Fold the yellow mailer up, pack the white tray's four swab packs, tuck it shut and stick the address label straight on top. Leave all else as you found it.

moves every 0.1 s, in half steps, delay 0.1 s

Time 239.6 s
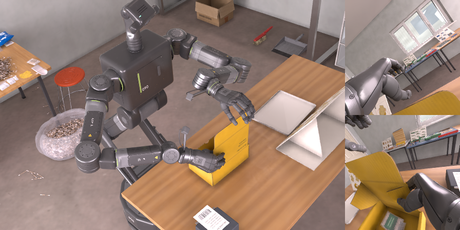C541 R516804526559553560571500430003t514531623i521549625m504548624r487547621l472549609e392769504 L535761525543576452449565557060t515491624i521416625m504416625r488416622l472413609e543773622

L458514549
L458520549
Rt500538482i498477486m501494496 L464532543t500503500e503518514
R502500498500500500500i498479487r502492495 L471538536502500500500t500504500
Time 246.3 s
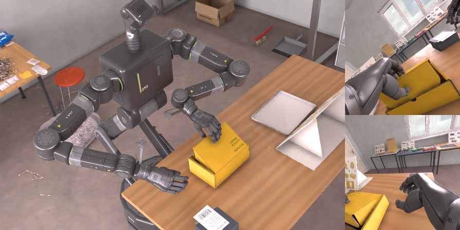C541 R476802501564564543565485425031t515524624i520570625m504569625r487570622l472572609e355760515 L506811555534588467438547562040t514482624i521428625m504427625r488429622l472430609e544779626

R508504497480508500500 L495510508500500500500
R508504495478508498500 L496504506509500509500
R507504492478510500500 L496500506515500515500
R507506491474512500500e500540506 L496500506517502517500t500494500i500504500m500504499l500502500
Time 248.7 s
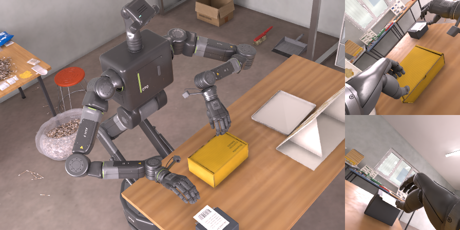C541 R486814483558550436534413463031t515524624i520570625m504569625r487570622l472572609e372799522 L514809568500600491461508592036t515478624i521427625m504428625r488427622l473425609e554776653

L537492537486536497500
L537492535486536497500
L535492535486536497500
L537492535486536495500
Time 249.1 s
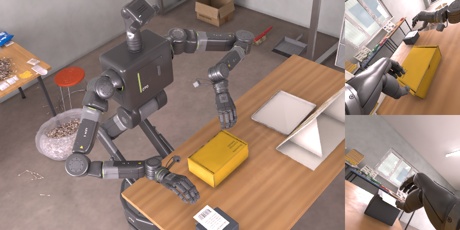C541 R486814483558550436534413463031t515524624i520570625m504569625r487570622l472572609e372799522 L522808575500598482487518598036t515478624i521427625m504427625r488427622l473425609e555772676

L537492535486536495500
L526494524490524497500
hold
L502498500
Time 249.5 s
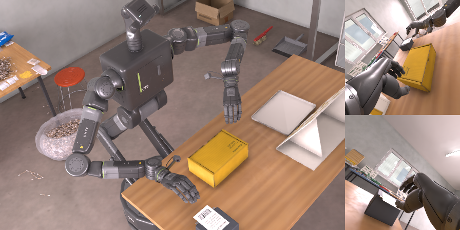C541 R486814483558550436534413463031t515524624i520570625m504569625r487570622l472572609e372799522 L528806581498597474508526596036t515478624i521427625m504427625r488427622l473425609e552766692

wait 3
R498498500
hold
hold
R498498500
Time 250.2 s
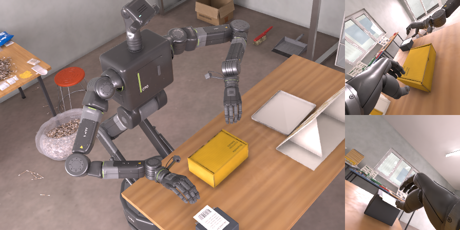C541 R486814483558550436534413463031t515524624i520570625m504569625r487570622l472572609e371799522 L528806581498597474508526596036t515478624i521427625m504427625r488427622l473425609e552766692

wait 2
R504528494
R509554485
R516552479
R522532474500498500500
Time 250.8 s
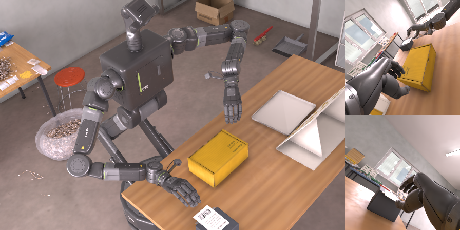C541 R487820481558550436534413463031t515524624i520570625m504569625r487570622l472572609e373802523 L528806581498597474508526596036t515478624i521427625m504427625r488427622l473425609e552766692

R524518474
R524506476
R513500485
hold
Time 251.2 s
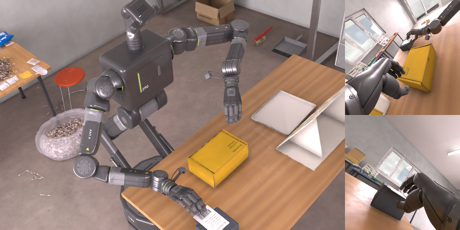C541 R492825476559550437534413464031t515524624i520570625m504569625r487570622l472572609e379805523 L528806581498597474508526596036t515478624i521427625m504427625r488427622l473425609e552766692

hold
hold
R500498500
Rt500502500i501497500m500497500r500497500l500497500
Rt500505500i501495500m500495500r500495500l500495500
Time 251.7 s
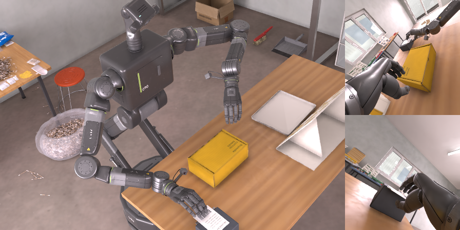C541 R493825475559550437534413464030t515524624i521570625m504569625r487570622l472572609e379805523 L528806581498597474508526596036t515478624i521427625m504427625r488427622l473425609e552766692

Ri500495500m500495500r500495500l500495500
Rt499504500i500495500m500495500r500495500l500495500
Rt499504500i500495500m500495500r500495500l500495500
Rt500504500i500495500m500495500r500495500l500495500
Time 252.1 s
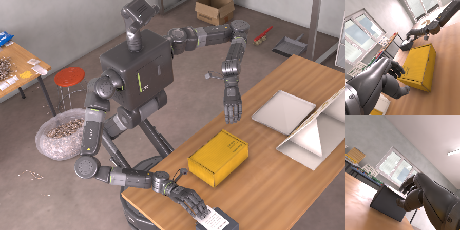C541 R493825475559550437534413464019t515529624i521563626m504563625r487563622l472565609e380805523 L528806581498597474508526596036t515478624i521427625m504427625r488427622l473425609e552766692

Rt500504500i500494500m500495500r500495500l500495500
Rt500504500i500494500m500495500r500495500l500495500
Rt500504500i500494500m500495500r500495500l500495500
Rt500505500i500494500m500495500r500494500l500495500
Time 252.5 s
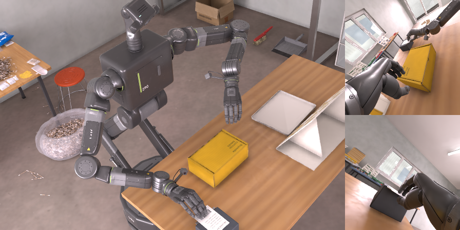C541 R493825475559550437534413464007t515534624i521556626m504556626r487557622l472559609e380805523 L528806581498597474508526596036t515478624i521427625m504427625r488427622l473425609e552766692

Rt500505500i500495500m500495500r500495500l500495500
Rt500505500i500499499m500499499
Rt500504499i499495499m500498499r500496500l500496500
Rt501510496i499492497m500496498r500495500l500495500
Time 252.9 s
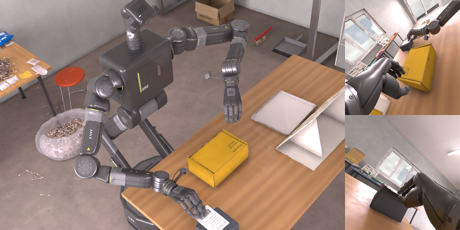C541 R493825475559550436534413464003t515536625i521553626m504554626r487552622l472553609e379805523 L528806581498597474508526596036t515478624i521427625m504427625r488427622l473425609e552766692

Rt502517494i499489496m500494498r501497498
Rt502518493i499488495m501494497r501495498
hold
Ri499488495r501496498
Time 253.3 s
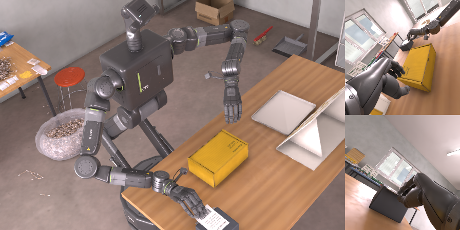C541 R493824475559549436534413464000t515539624i521552626m504553625r487550622l472549609e379805523 L528806581498597474508526596036t515478624i521427625m504427625r488427622l473425609e552766692

Rr501495498
hold
hold
R500502502
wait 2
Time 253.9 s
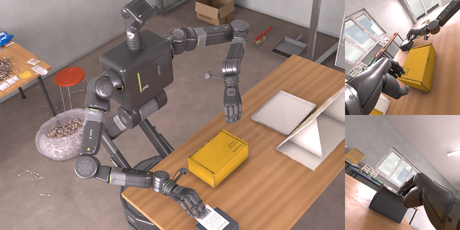C541 R493824475559549436534413464000t515540624i522552626m505552625r487550622l472549609e380805523 L528806581498597474508526596036t515478624i521427625m504427625r488427622l473425609e552766692

R498502502
hold
R498500502
R496482504e495488492
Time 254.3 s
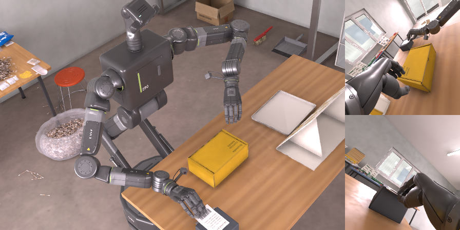C541 R493824475559549436534413464000t515540624i522552626m505552625r487550622l472549609e379805523 L528806581498597474508526596036t515478624i521427625m504427625r488427622l473425609e552766692

R493460508r501494497e489480487
R493430508e485472483
R496406506e486464477
R498394502m500496499r500501501e490458475
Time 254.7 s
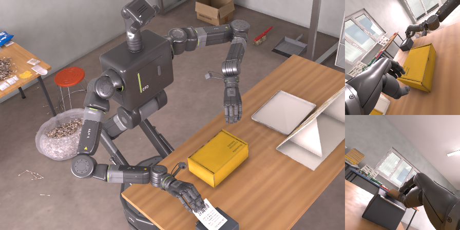C541 R492814475559550436534413464000t515541623i522551626m505552625r488544620l472549609e377801521 L528806581498597474508526596036t515478624i521427625m504427625r488427622l473425609e552766692

R500404502e494460477
R500436500
L500500500500502500500
hold
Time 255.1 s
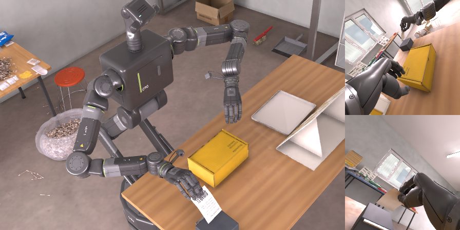C541 R492798476559550437535414463000t515541623i522551625m505552626r488546621l472549609e376793516 L528806581498597474508526596036t515478624i521427625m504427625r488427622l473425609e552766692

R498498502
hold
R499498508 L498498496
R497496544 L502500472506512498500
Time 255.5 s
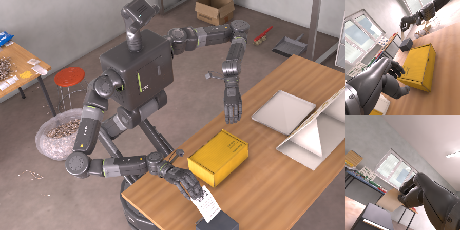C541 R492798476559550436534413464000t515541623i522551625m505552626r488546621l472549609e376793516 L528806581498597474509526596036t515478624i521427625m504427625r488427622l473425609e552766692

R495494586498498498500 L506500446514524495500
R494496604t501513495m500495497 L507500434517528493500
R494496608498498498500e505524514 L506500430517530493500
R494494608e511526513 L507502432516530495500
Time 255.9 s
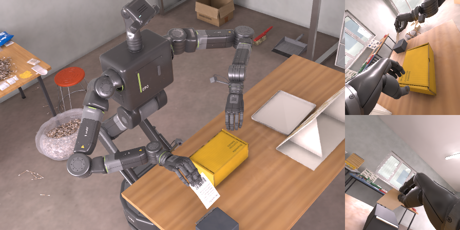C541 R491797493560549437534413465000t515541623i522551625m504552625r488546621l472549609e375797519 L530807570497599484525516595036t515478624i521427625m504427625r488427622l473425609e555767678

R493492610498498498500e519534518 L507500432516530495500
R494492608 L505500432517528493500
R496494606498498500500 L505500438515526493500
R510500605 L501498462508518497500
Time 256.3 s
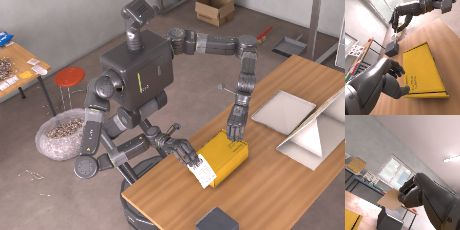C541 R490796516561548437533412466000t515541623i522551625m504552625r488546621l472549609e379804522 L531808556499600497546503589036t515478624i521427625m504427625r488427622l473425609e556766656

R528508603498498498500e567558543 L499498486
R549514590e581554546
R566520581e590550551 L502498504
R575524572e590542555 Le502492502
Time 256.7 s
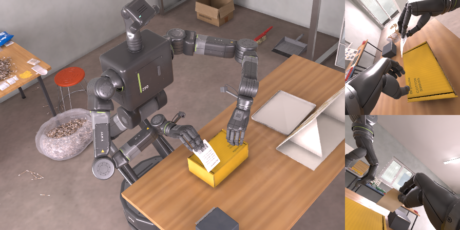C541 R497798536562546437533411467000t515541623i522551625m504552625r488546621l472549609e392816531 L532808552500600500551500586036t515478624i521427625m504427625r488427622l473425609e555766648

R569526568e580532554
R532532555e539522541
R491540537e494516526
R474544526e473512516
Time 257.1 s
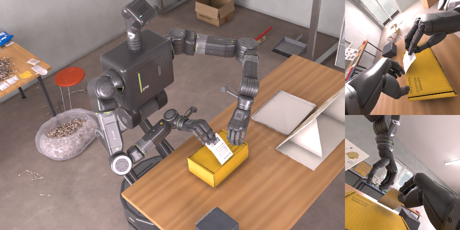C541 R508805549562546437533411467000t515541623i522551625m504552625r488546621l472549609e407823542 L532808552500600500551501586036t515478624i521427625m504427625r488427622l473425609e555765648

R474544520e475510512
R481542515e477508510
R487538511e483506509
R489532509
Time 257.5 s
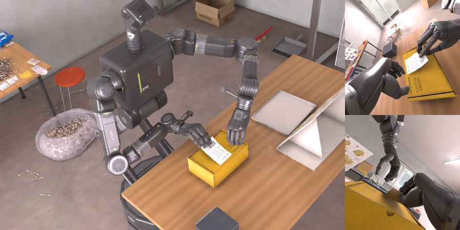C541 R503814553562546437533411467000t515541623i522551625m504552625r488546621l472549609e402826545 L532808552500600500551501586036t515478624i521427625m504427625r488427622l473425609e555765648

R491526507
R496514504
R498504502t502513496r500497499
hold
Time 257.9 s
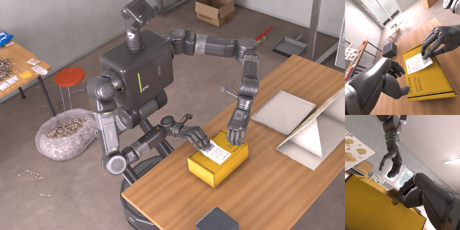C541 R502819554562546437533411467000t515540623i522551626m504552625r488548622l472549609e399826547 L532808552500600500551501586036t515478624i521427625m504427625r488427622l473425609e555765648

Rt502513495r501496498
hold
R500498500502502500500
L494500498
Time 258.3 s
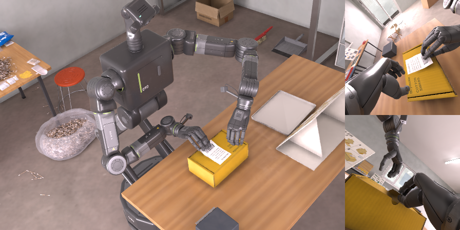C541 R502819554562547437533411467000t515540624i521551625m504551625r488547622l472549609e399826547 L532808552500600500551501586036t515478624i521427625m504427625r488427622l473425609e555765648

R498498502500504500500 L477510484
R498500500 L458520471
R498500500500504500500 L449526464
L449526462
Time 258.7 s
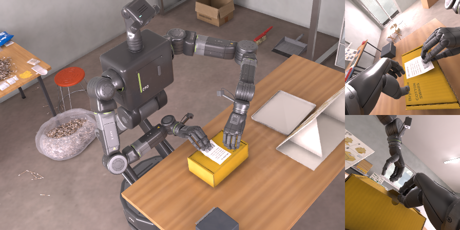C541 R502819554561547436532412466000t515540624i521550625m504551625r488547622l472549609e400827548 L526811548500600500551500586036t515478624i521427625m504427625r488427622l473425609e555766645

Ri499491496m500496498r501495498 L451526462
L455526466
L470526480
L485522491
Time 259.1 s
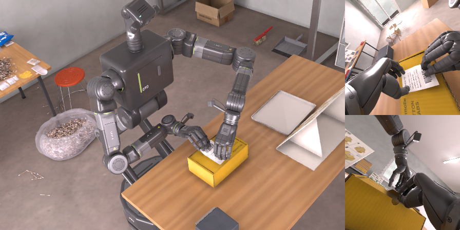C541 R502819554560547435532412466000t516540624i522550625m504551625r488546622l472549609e400827548 L517817541500600500551500586036t515478624i521427625m504427625r488427622l473425609e551770636

L496518498
L498516500
L500514502
Rt501514495i498491497m500497499r501495497 L500510502t500499500
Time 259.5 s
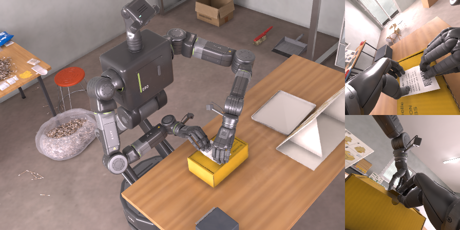C541 R502819554560547435532412466000t516540624i522550625m504551625r488546622l472549609e400827548 L516820540500600499551501586036t515479624i521427625m504428625r488427622l473425609e550772634

L500496504502500500500t500491499i500504500m500502500e502490500
L493484509t501482497i500508499m500504500
L476482524t501479495i500510498m500506499
L461490539t499508502i500496501m500498501
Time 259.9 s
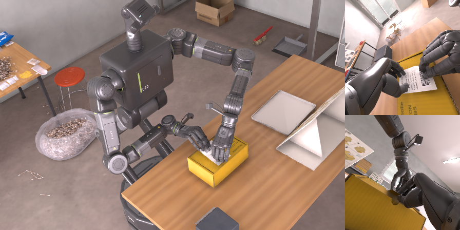C541 R502819554560547435532412466000t515539624i521550626m504551625r488545620l472549609e400827548 L515818541500600500551500586020t516467622i521433624m504431624r488427622l473425609e550770635

L469502532t499516503
L487506513
Li500498500
L498500500
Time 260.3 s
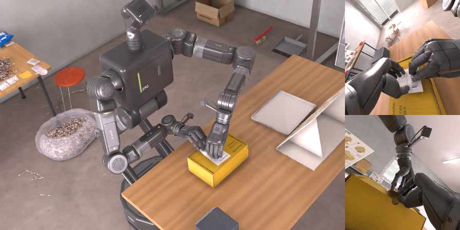C541 R502819554560547435532412466000t515539624i521550626m504551625r488545620l472549609e400827548 L510819546500600500551500586034t515477624i521428626m504428625r488427622l473425609e552770638

hold
L500502500t500502500
L500508502
L500514502
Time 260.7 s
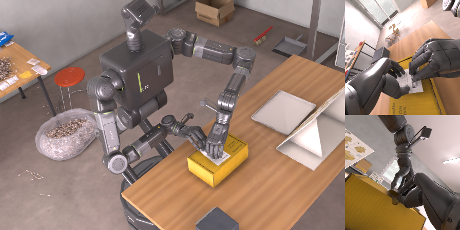C541 R502819554560547435532412466000t515539624i521550626m504551625r488545621l472549609e400827548 L510819546500600500551500586035t515478624i521428625m504428625r488427622l473425609e552770638

L500516502t500502501
Rt500515494m500501500r502494497 L500518502
Ri499493497 L500522502
Rt499516494m500497499 L500524502
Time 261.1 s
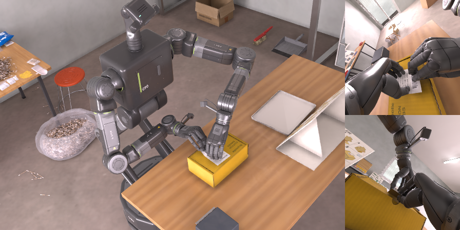C541 R502819554560547435533412466000t516538624i521549625m504550625r488547621l472549609e400827548 L510820546500600499551501586036t515479624i521428625m504429625r488427622l473425609e552771638

Ri500495498 Lm500498500
Rt499517494 Lm500498501
Rm501499499
Ri499495498 Lm500497501
R498496500t499509497i499498499m500499499r501497498 Lt499500500
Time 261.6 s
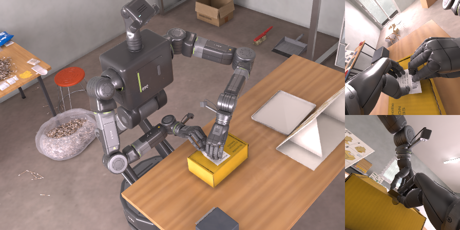C541 R502819554560547435533412466000t516538625i521549625m504549624r488547621l472549609e400827548 L510820546500600500551500586036t515479624i521428625m504429625r488427622l473425609e551771638

R500492498t500499500i500499500m499500500r500499500
R500488498i500501500m500501500r500501500l500501500 Lm500497502
R500484498t500499500i500502500m500502500r500502500l500502500
R500484498t500499499i500503500m500503500r500503500l500503500 Li500499501m500496502
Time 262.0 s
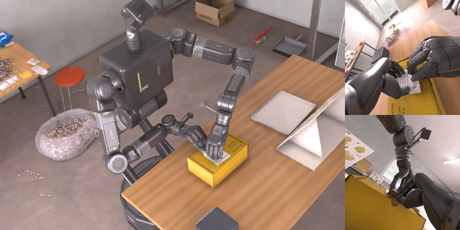C541 R502818554560547435532412466000t516535625i521549625m504549624r488547622l472549609e401827548 L510820546500600499551501586036t515480624i521428625m504429625r488427622l473425609e551771638

R500482498t499499499i500504500m499503500r500503500l500504500
R500482500t499495499i500511501m500511501r500511500l499511500
R498480502t499496498i500512500m500511501l499513500 Lt499499501m499495502
R496480504t499498498i500509500r500509500l500510500
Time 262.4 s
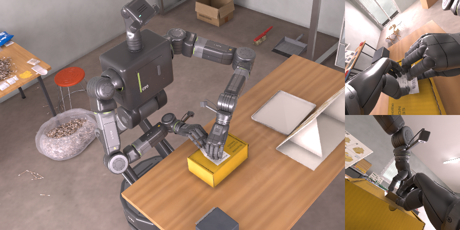C541 R503815554560547435532412466017t516526625i521557625m504557625r488555621l472557609e401827548 L510820546499600499551501586036t515480624i521428625m504429625r488427622l473425609e551771638

R491482507t498502498r500506500l501506500 L500524502502500498500m499495502
R487484513t498506498 Lt498499500m500495502
R482488519t498509498m500501500l500501500 Li500498500
R476490524t498510497 Lm500495502
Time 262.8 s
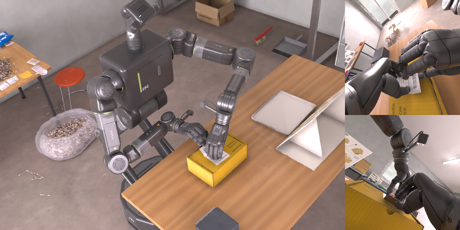C541 R502814554560547435532412466028t515520625i521563625m504563625r488563621l473566609e401827548 L509820546500600499551500586036t516479625i521429626m504428625r488427622l473425609e551771638

R474492530t499511497 Lm499494502
R476492526t499512497 Lt495498499m499494502
Rt499513497e498502504 Lt494498499
Rt500513498 Li499498500
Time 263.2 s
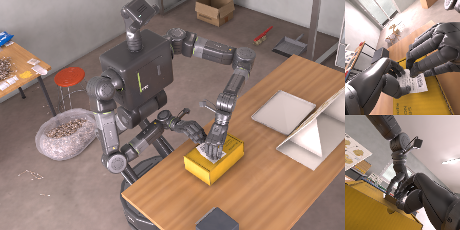C541 R498814558560546435532411466026t514523624i521563625m504563625r488563621l473566609e399828550 L509820546500600499551501586036t517479624i521428625m504428625r488427622l473425609e551771638

R495492508 Lt495498499
Rt501510498 Lt495499500
R500490502 Lt494499500
R504484496
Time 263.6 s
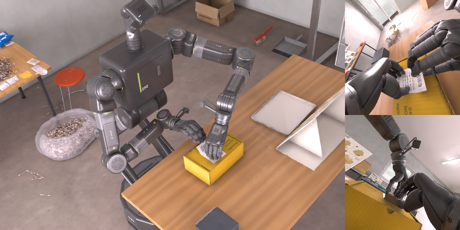C541 R497813559560547435532412466021t514528624i521563625m504563625r488563621l473566609e399828550 L509820546500600499551501586036t516478624i521427625m504428625r488427622l473425609e551771638

R509480491 Li500499501
R511482487t500498501 Lm500495503
R511482487t500496502
R507484491
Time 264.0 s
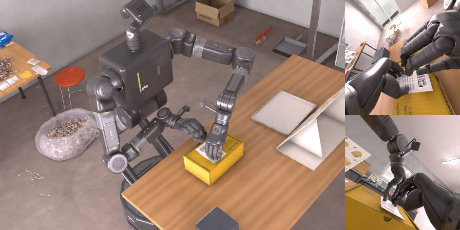C541 R499809557560547435532412466015t515533623i521563625m504563625r488563621l473566609e401827549 L509820546500600498550502586035t514477624i521427626m504427625r488427622l473425609e551771638

R504486494 Lt496501500i500499500
R502488496 Lt496501501i500499500
Li501500500
R502498496 Lt497502501
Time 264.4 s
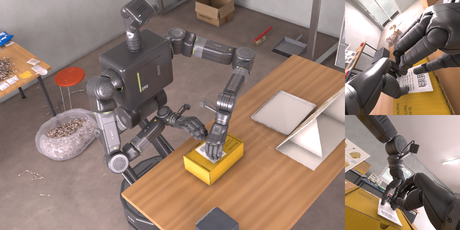C541 R499807557560547435532412466018t515531624i521563625m504563625r488563621l473566609e402827549 L509820546500600498550502586035t514477624i521427626m504427625r488427622l473425609e551772638

Li500501500
hold
Lt497503500m500495502
L506526502
Lt498503500
R504502494 Lt498504500
Li500500499
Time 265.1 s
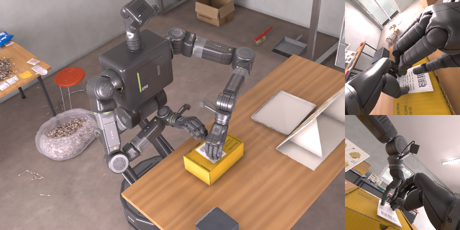C541 R500807556560547435532412466018t515531624i521563625m504563625r488563621l473566609e402827549 L509820546500600499551501586035t514477624i521428626m504428625r488427622l473425609e551771638

hold
hold
Lt498504500
R498500498 L506524502
R471498488500498500500e470490480 L504514502
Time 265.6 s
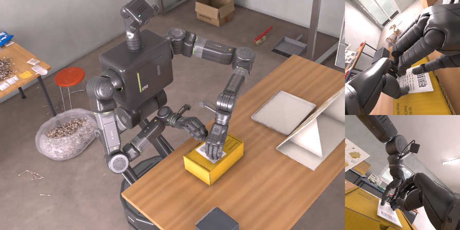C541 R500807556560547435532412466018t515531624i521563625m504563625r488563621l473566609e402827548 L509820546500600498551501586035t514478624i521428625m504428625r488427622l473425609e551771638

R438496473500496500500e433478461 L500502502t498504501i500500501
R423494454502494502500e408464445 L496492502
R427492438504490502500e401446436 L490484505502498500500t501499500
R444492423504488504500e405428428 L476482518t502497500m500499500
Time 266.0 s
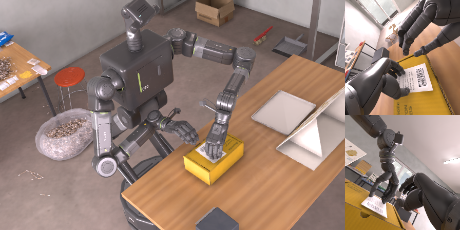C541 R488806549562548438534412466018t515531624i521563625m504563625r488563621l473566609e390823541 L509819546500600500550500586041t513482625i521428626m504423627r488427622l473425609e552771638

R463494415506488506500e415414429 L465488533m500504499
R471492409506488506500e421402436 L460494543m500504498
R473492408506488506500e422394446 L460500545
R475494410506488506500e427392456 L469510534m500501499
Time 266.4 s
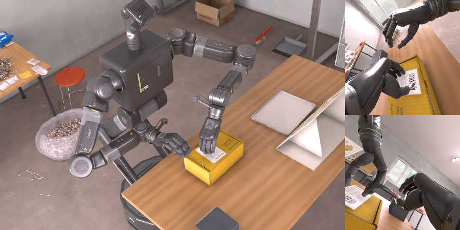C541 R479805531566553446541415467018t515531624i521563625m504564625r488563621l473566609e371805526 L501817553500600500550500587037t514479625i521428626m504427626r488427622l473425609e553770641

R475494412506488506500e434398473 L482520519m500501500
R483496438504492506500 L493522508
L498520504
R500498498 L502514502
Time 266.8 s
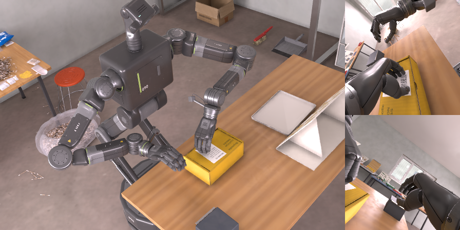C541 R475805515567558453547418467018t515531624i521563625m504564625r488563621l472566609e358785520 L498820556500600500550500587036t515479625i521428626m504428625r488427622l473425609e553771643

R502498502500500500500 Li500499500
L502500502
L504482502t501499500m500499501
L514454505500498500500m500499500
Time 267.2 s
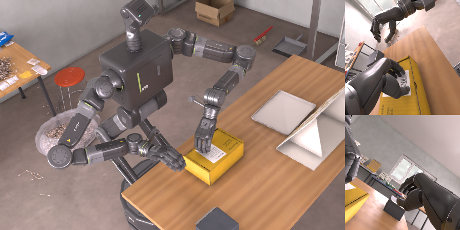C541 R475804515567558453547418467018t515531624i521563625m504564625r488563621l472566609e357784520 L498820557500600500550500587036t515479625i521428625m504428625r488427622l473425609e553772643

L527430512498494500500
L546442532498486502500
R500498504 L562462553496478502500m500501500
L571480568496474502500m500501500e516482602
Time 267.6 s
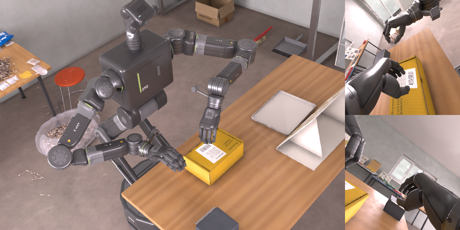C541 R475804515567558453547418467018t515531624i521563625m504564625r488563621l472566609e358784520 L505809561500600499543501590036t515478625i521428625m504427625r488427622l473425609e555766648

L571486570496474502500
L571488570498474502500
L569488568496474502500
L569488568496474500500
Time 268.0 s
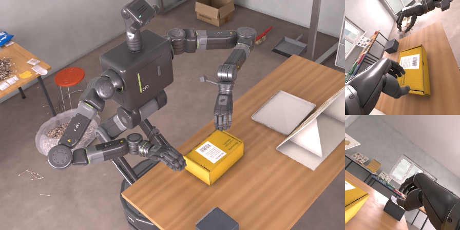C541 R475804515567558453547418467018t515531624i521563625m504564625r488563621l473566609e357785520 L520806575499600495525505597035t515478625i521428625m504428625r488427622l473425609e557763670

L569488568498474500500
L571488570498474502500
L567488565496474502500
L547492546498482500500
